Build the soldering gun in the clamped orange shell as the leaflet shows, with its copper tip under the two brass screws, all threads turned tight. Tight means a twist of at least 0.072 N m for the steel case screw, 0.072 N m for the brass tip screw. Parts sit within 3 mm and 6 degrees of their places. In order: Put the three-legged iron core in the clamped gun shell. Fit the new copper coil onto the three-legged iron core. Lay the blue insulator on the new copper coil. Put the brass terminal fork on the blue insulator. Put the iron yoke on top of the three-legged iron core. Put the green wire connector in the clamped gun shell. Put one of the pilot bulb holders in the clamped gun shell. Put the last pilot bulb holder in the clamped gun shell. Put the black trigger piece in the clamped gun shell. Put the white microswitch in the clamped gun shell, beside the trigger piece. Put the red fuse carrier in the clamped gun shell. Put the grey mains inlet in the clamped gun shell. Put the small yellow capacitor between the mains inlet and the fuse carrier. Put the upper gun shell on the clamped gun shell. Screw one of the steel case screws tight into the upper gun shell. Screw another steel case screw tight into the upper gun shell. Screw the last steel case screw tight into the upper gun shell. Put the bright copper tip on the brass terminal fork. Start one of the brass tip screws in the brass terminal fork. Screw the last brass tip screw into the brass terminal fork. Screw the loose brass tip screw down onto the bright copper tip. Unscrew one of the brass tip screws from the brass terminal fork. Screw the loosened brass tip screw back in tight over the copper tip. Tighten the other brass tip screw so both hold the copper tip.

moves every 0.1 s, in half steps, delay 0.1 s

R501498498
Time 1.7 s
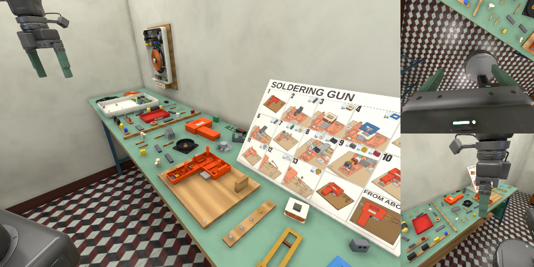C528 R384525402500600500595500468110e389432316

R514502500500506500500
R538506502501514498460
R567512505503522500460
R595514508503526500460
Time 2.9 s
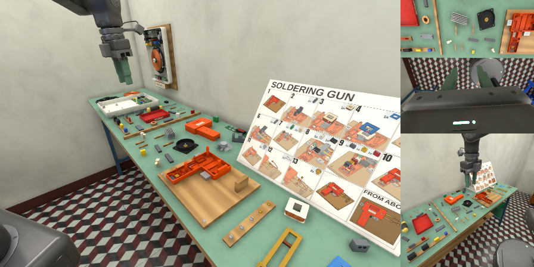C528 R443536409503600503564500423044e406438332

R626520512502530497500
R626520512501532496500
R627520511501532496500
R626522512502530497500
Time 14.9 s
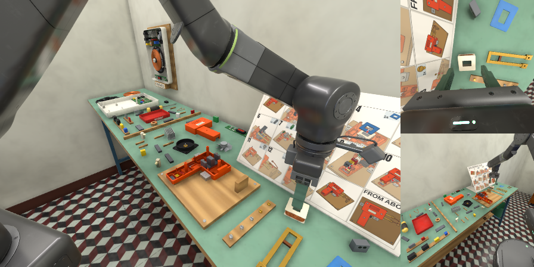C528 R556591329500600500439500421062e481478320

R498498499
hold
R497500500
R497508500
R497520500500498500500
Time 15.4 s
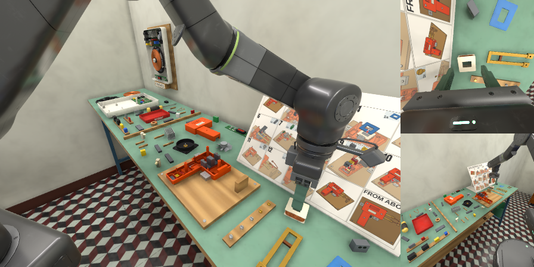C528 R556591329500600500439500421062e481478320

R498534499
R498542499
R498534499
R497522500
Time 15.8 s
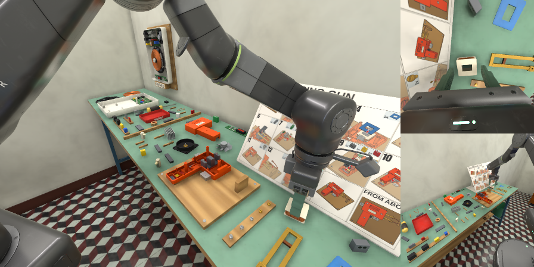C528 R557599329500600500440500420062e484483321

R497510500
R498506499
hold
hold
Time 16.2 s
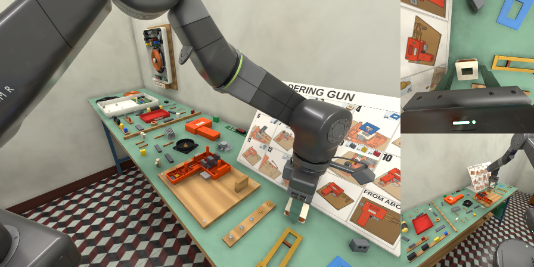C528 R556601329500600500440500420062e485484321

R497498498501500498460
R497498498500500500460
R498498499500500500460
R497498500500500500460
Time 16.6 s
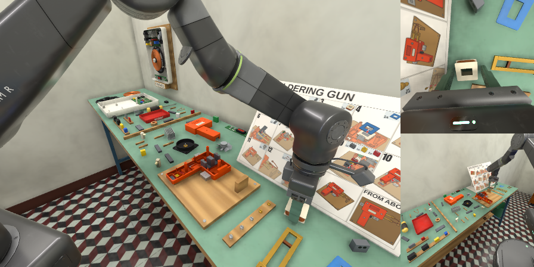C528 R556601329500600500440500420048e485484321

R497498500500500500490
R497498500500500500490
R498498499501500498490
R498498499
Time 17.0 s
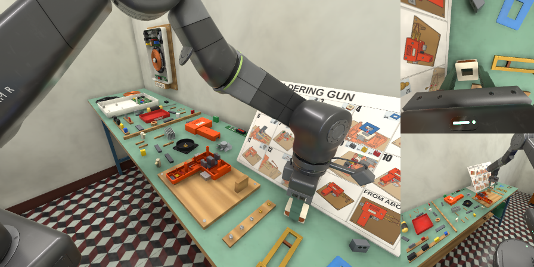C528 R556601329500600500440500420048e485484321

hold
hold
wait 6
R498490499
R498480499
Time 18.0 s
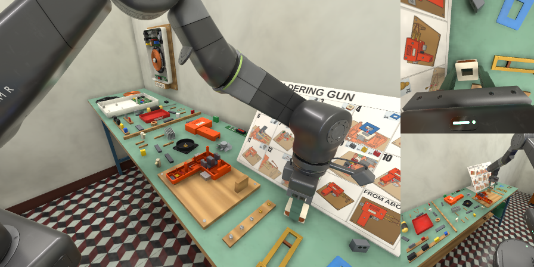C528 R556601329500600501440501420048e485484321

R498466499
R498454499
R498442499
R496436502500498500500
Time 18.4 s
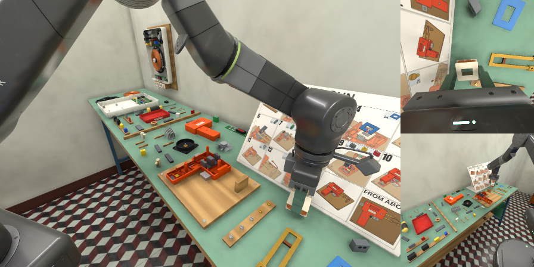C528 R556592329501600501440501420048e482479320

R485440511500484500500
R470448525500470500500
R445460547500456500500
R423472568500448500500
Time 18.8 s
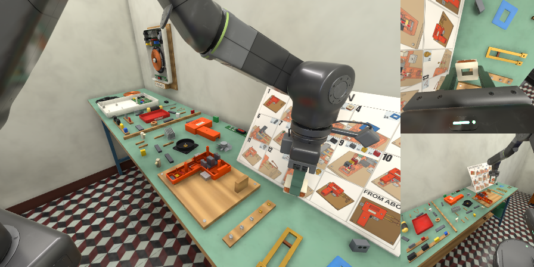C528 R550582335500600501457501410048e475470322

R411484579500446500500
R408492582499446502500
R408498582499444502500
R408498582500444500500
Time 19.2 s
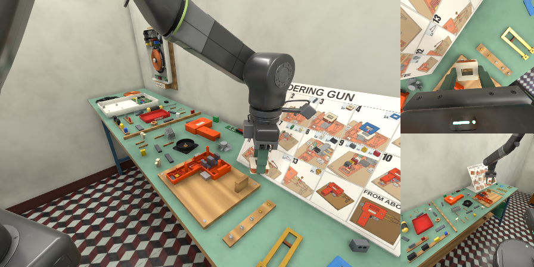C528 R531580352500600500496500400048e463462330

R407500581502446501500
R408502579502446501500
R417512574500444500500
R428520564500446500500
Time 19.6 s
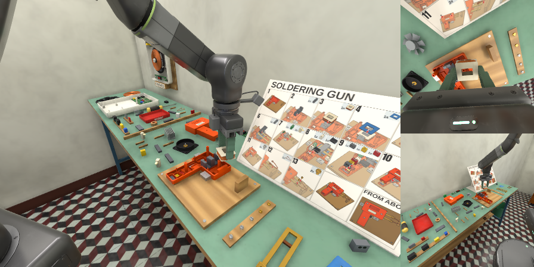C528 R512582369500600500537500407048e452459339

R450528543502452501500
R472528522502462501500
R488516506500478500500
R496504499
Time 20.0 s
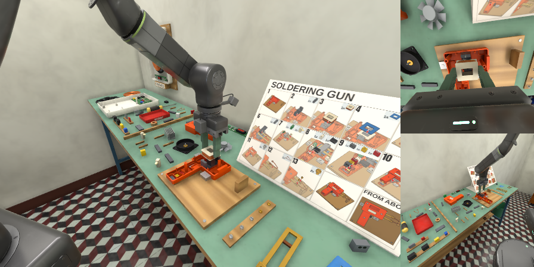C528 R505587375500600500561500421048e450460344

hold
hold
R498508499
R498518499
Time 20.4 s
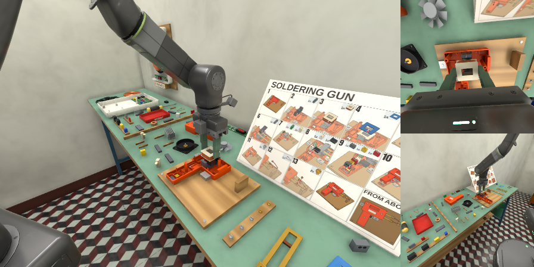C528 R505588375500600500561500421048e451461344

R498526499
R498528499
R497524498
R498516499
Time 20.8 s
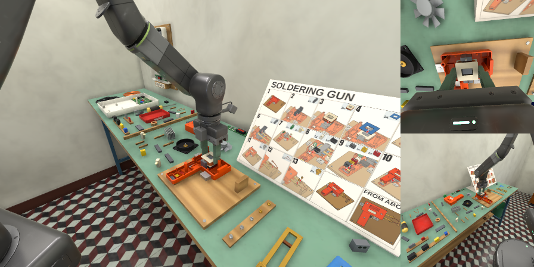C528 R505594375500600500561500421048e453464346

R498508499
R498508499
hold
hold
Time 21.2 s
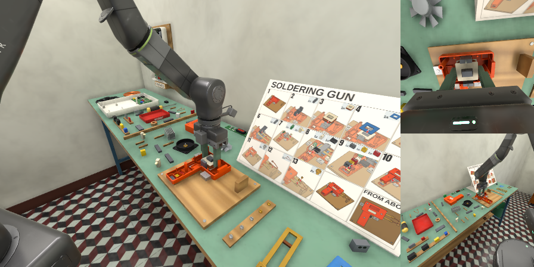C528 R505596375500600500561500421048e454465347

R497502498500500500510
R497502498500500500504
hold
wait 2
R500500497
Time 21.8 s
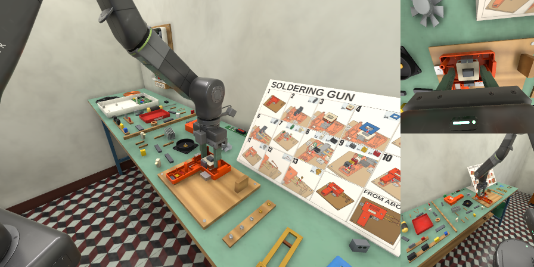C528 R505596375500600500561500421051e454465347

hold
hold
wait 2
R498490499
R498476499
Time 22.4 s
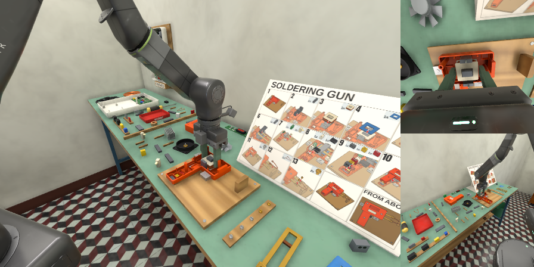C528 R505595375500600500561500421052e453465347

R498458499
R501446496500500500514
R513450478500502500500
R531460456
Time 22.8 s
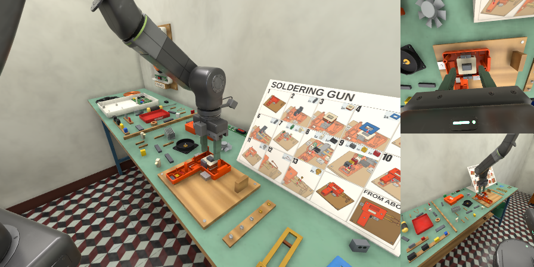C528 R507586373500600500561500421053e451460342

R552476429500504500500
R568486411
R572494401500504500500
R573496400501504498500
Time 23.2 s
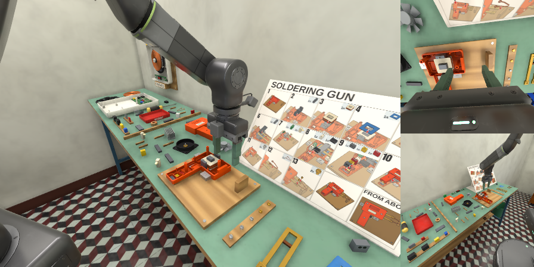C528 R520583356499600500559500419066e458459333

R573498400501504498500
R571498398500504500500
R573498400
R576498399498504499500
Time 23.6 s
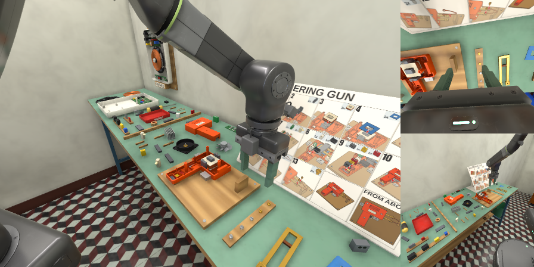C528 R537583335499600501557501418066e468463322

R574500398
R573498400498504499500
R573500400
R572504401501504498500
